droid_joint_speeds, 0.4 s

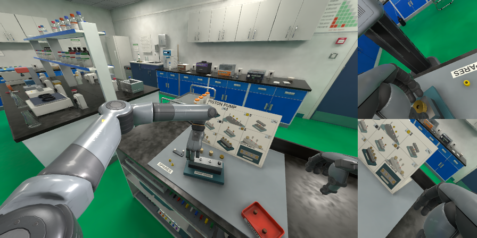R joints 51 103 -43 116 -95 59 -143, 516 -281 225, 0 0 -100, 100 0 0, 57, tips 17 10 124, 27 83 125, 6 84 125, -16 84 121. L joints 87 49 -84 82 124 -97 -125, 549 146 112, 11 -1 -99, 99 12 11, 28, tips 16 -25 123, 26 -69 125, 6 -69 124, -13 -40 66. Torso joints 606. Base. Camera 133 36 584, 78 34 -52, 40 -92 0

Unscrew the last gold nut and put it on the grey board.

[0.00, 0.00, 0.00, 0.00, 0.00, 0.01, 0.00, 0.40, 0.000, 0.000, 0.000, 0.000, 0.000, 0.000, 0.000, 0.000, 0.000, 0.000, 0.000, 0.000, 0.04, -0.12, -0.08, 0.24, -0.57, -0.31, -1.26, 0.79, 0.000, 0.005, 0.000, -0.001, 0.017, 0.000, 0.000, 0.019, 0.000, 0.000, 0.000, 0.000, 0.000, 0.000, 0.000, 0.000]
